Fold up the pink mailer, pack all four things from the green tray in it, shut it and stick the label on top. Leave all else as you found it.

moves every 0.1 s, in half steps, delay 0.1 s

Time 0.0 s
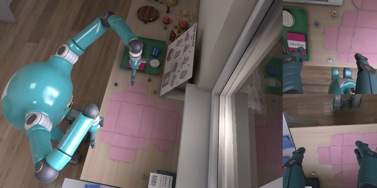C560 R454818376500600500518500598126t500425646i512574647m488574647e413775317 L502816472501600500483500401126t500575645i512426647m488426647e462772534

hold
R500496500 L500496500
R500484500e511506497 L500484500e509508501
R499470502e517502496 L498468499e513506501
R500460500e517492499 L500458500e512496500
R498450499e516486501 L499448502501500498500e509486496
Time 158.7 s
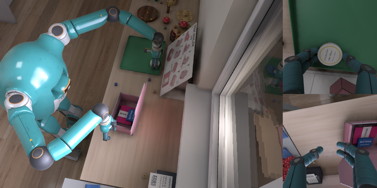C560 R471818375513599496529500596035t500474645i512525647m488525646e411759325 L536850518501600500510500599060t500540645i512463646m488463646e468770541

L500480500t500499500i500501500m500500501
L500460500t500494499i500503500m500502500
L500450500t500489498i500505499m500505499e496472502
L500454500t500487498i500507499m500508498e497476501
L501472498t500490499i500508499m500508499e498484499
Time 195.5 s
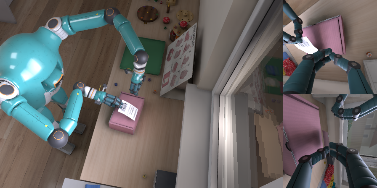C560 R481819417592529473528404492000t500492645i512505646m488505646e412798361 L504815436491594468552532579000t500506644i512498646m488498646e470753519

R497514501 L493516444490506501500
R497512501501500503500 L493514444490504501500
R497514501501500503500 L493516444490504501500e502514459
R497516501502500504500 L493518444490504501500
R494518501503500507500 L494524449490504501500
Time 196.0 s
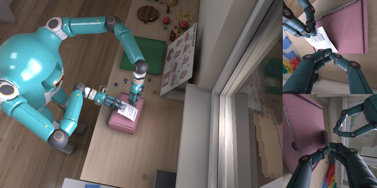C560 R481823417591532473531405491000t500492645i512505646m488505646e411799361 L502819421488591461555539574000t500506644i512498646m488498646e471758509

R493518503502500508500 L495532455492504502500
R492520505503500511500t500510495i500494497 L498540473
R493520503504500512500 L497544489
R494514501504500509500 L498542499
R497506501501500506500e501494498 L497538501
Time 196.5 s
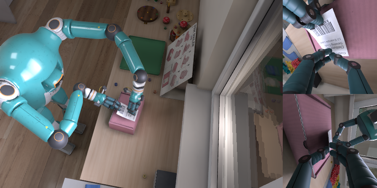C560 R479829418587541474539409488000t500492645i512505646m488505646e411802361 L501829413486589457557543570000t500506644i512498646m488498646e472765502

L499532502
L496532502t500498500i500502499m500502499
R500502500 L496530502500500500500
Lt500496499i500506498m500506497
Lt500495498i500509497m500508496
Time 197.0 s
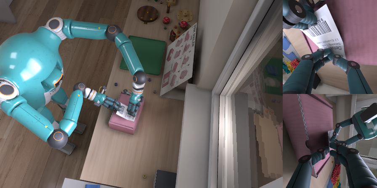C560 R478829418587542474540409488000t500492644i512505646m488505646e411801361 L501832413487588455557544570000t500503643i512496646m488496646e472769502

hold
hold
Li500508498
hold
R504498498
hold
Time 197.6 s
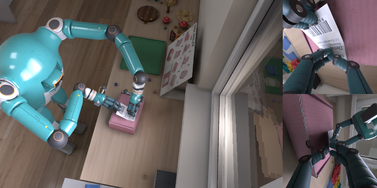C560 R478829418587542474540409488000t500492644i512505646m488505646e411801361 L501833413487588455556544570000t500502642i512496645m488497646e472769502

hold
hold
R505494496502500508500t500505498i500497499m500496499
R507492497505500515500t500501500i500499500m500499500
R507492497506498520500t500499500i500501500m500501500
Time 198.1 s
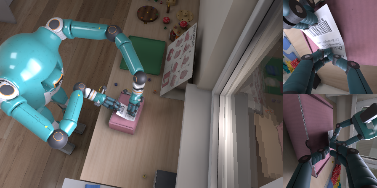C560 R479829418586544474543410487000t500492644i512505646m488506646e411800361 L501833413487588455556544570000t500502642i512496645m488497646e472769502

R507496497507496526500t500497500i500503500m500503500
R507500497510496530500t500496500i500504500m500504500
R506504499509494531500t500492500i500509500m500509500e503476495
R503506499509494531500t500488500i500511500m500511500
R504504500509494531500t500487500
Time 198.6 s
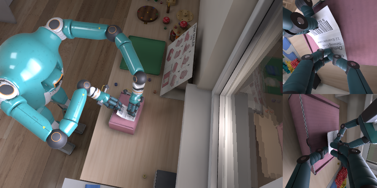C560 R479829417573565480563424483005t500488645i512510646m488510646e411796359 L501833413487588455557544570000t500502642i512496645m488497646e472769502

R503506499507494530500t500489500
R499504502506492528500
R493502503506492525500
R490500505504492519500
R487500506503494514500t500500501
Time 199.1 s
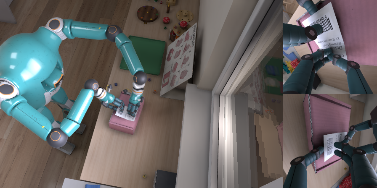C560 R479830417555583489581444483025t500476645i512518646m488519646e412792360 L501833413486588455556544570000t500502642i512496645m488497646e472769502

R489502503503494511500t500505500
R485502505500494507500t500506500
R480500506499494502500
R472498506501492498500e491496487
R467494508500492496500
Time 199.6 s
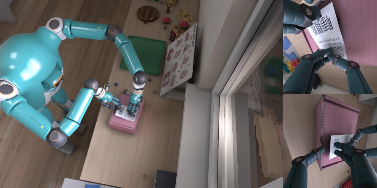C560 R474830420548587493586451488023t500479645i512519646m488519646e412792359 L501833413487588455557544570000t500502642i512496645m488497646e472769502

R468490510498494492500
R471486508499494490500
R485490502500496493500
hold
R503502499
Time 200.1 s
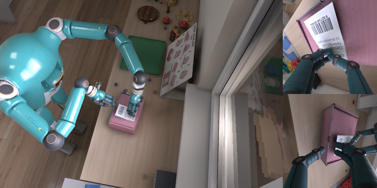C560 R467827422555584496583445493022t500480645i512519646m488519646e410791356 L501833413487588455557544570000t500502642i512496645m488497646e472769502

hold
hold
hold
R503502499
R503504499
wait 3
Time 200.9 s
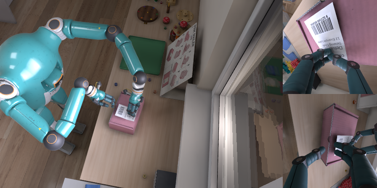C560 R467828422554584496583445493022t500480645i512519646m488519646e410791356 L501833413487588455557544570000t500502642i512496645m488497646e472769502

R494514501499500494500t500504500i500496500m500495500
R487528501499500487500
R481550500499500483500i500496500
R479564499498500480500t500504500i500496500m500495500
R491566499500500486500i500496500m500495500e480544494
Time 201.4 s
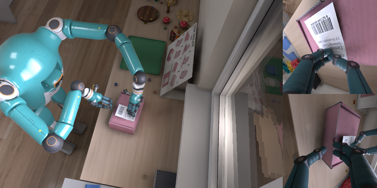C560 R463835422562578495578437494014t500483645i512515646m488514646e407796355 L501833413487588455557544570000t500502642i512496645m488497646e472769502

R507558497500500493500t500504500i500496500m500495500e487532499 L496526502
R519540493t500504500i500496500m500495500e493518500 L487524506506500499500e498492499
R520522494t500504500i500496500m500495500e496508500 L473520509511500497500
R514508497501500498500t500504500i500496500m500495500e498500499 L461518513514502497500m500507497
Rt500504500i500496500 L455518514514502497500
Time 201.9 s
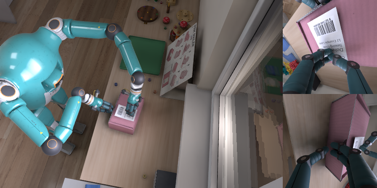C560 R466846421566575495574433494001t500489645i512509646m488506646e404804354 L498832413488590458557540572000t500503643i512498645m488497646e472766503

Rt500504500i500496500 L453518515514502497500
Rt500504500i500496500m500499500 L454516513515502498500
Rt500502499i500498499m500497499 L455516514515500498500
Rt500509496i500493497m500492497 L455514514514500497500
Rt500516491i500487493m500486493 L458514514514500497500
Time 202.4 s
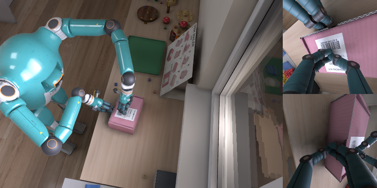C560 R466846421567574495574433494000t500494644i512504646m488503646e404804354 L486833417492595470558529576000t500504643i512498645m488498646e471758503

Rt500518490i500486493m500485492 L464514513513500499500
Rt500510495i500492497m500491496 L476512508
Rt500503499i500498500m500497499 Le497492493
Rt500498501i500502501m500501500 L496502502
Ri500501500 L498494503
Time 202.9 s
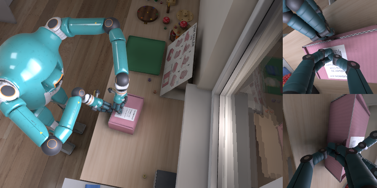C560 R466846421567574495574433494000t500495644i512503646m488502646e404804354 L481833418492596475559525577000t500504643i512498645m488498646e470754502

L499484502
R500500500 L500478500501500498500
L500486500
Ri500499500
hold
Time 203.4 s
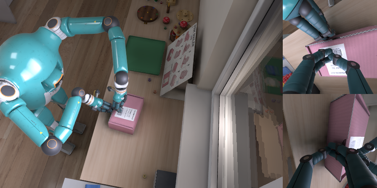C560 R466846421567574495574433494000t500495644i512504646m488503646e404804354 L481830418493597475559524577000t500504643i512498646m488498646e469752502

hold
hold
Rt500501500m500498500 Lt500499500i500502499m500502499
R497502501 Lt500501501i500501500m500501500
Lt500502501i500499500m500501500
R499502502 Lt500501500m500501500
hold
Li500501500
Lm500501499
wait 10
Li500501499
hold
hold
hold
hold
hold
hold
hold
hold
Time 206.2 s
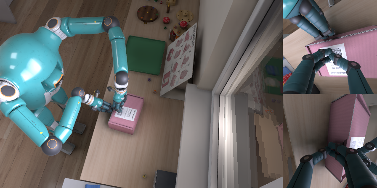C560 R466846421567574495574433494000t500495645i512504646m488503646e404804354 L481830418493597475559524577000t500505644i512497646m488497646e469753502

hold
hold
hold
hold
hold
hold
Lt500499500
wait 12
R488488504 L508492517499496502500
R477474507t500497500i500503500m500503500 L518482539501492503500t500504501i500497501m500497501
R478446505t500485501i500514501m500513500 L531470567502488504500t500516502i500485501m500486501
R484422499499498502500t500475501i500524501m500527500 L538462586502484504500t500526502i500473501m500473501e496476573
R493418481499494509500t500477500i500520500m500523500 L539460596502482504500t500523501i500478500m500478500e491472577
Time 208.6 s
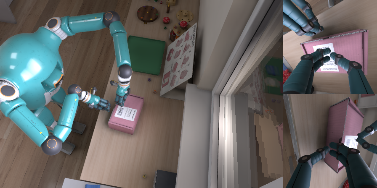C560 R462838422567574495574433494005t500487645i512510646m488509646e405802354 L486825429493597475553525581006t500514645i512490647m488491647e470751510

R501426458499490516500t500483500i500519500m500520500 L535462598505480503500t500516500i500481500m500481500
R508440432499484523500t500492500 L529462596508482503500
R514450414502480527500e443434440 L527462600511482502500
R515460408504482524500 L525464599513482501500
R515466405504486517500 L522466597514484500500e475478555
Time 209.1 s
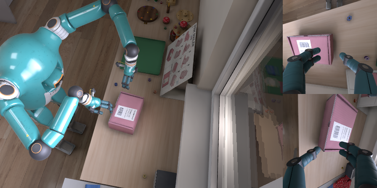C560 R463821406552585503585447504049t500466646i512532647m488533647e398786343 L494814456495598480537521591049t500534646i512468647m488468647e466745531

R516478404504490509500 L516476579512488500500
R518480400505494503500 L512480552509492501500
R518486400507496500500 L506490528
R517486405507496500500 L504496509503498499500
R513490423504496500500
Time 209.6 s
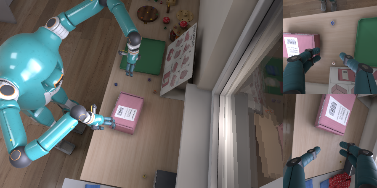C560 R467815380547588511588453508050t500466646i512533647m488533647e382780332 L497809471496599487529514595050t500534646i512467647m488467647e461742542

R508492450503498499500
R506496475
R503498492
hold
hold
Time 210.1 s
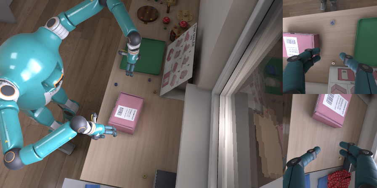C560 R469813371546588513588452508050t500466646i512533647m488533647e377779330 L498809471496599487529514595050t500534646i512467647m488467647e461742542

hold
hold
hold
hold
hold
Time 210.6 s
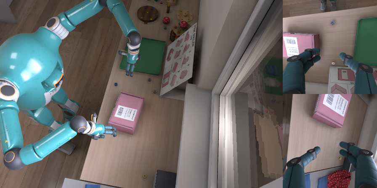C560 R468814371546588513588452508050t500466646i512533647m488533647e377779330 L498809471496599487529514595050t500534646i512467647m488467647e461742542

hold
hold
hold
hold
hold
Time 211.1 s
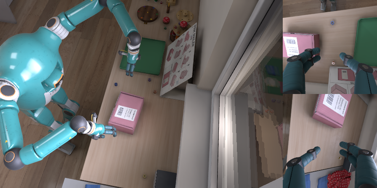C560 R468814371546588513588452508050t500466646i512533647m488533647e377779330 L498809471496599487529514595050t500534646i512467647m488467647e461742542

done
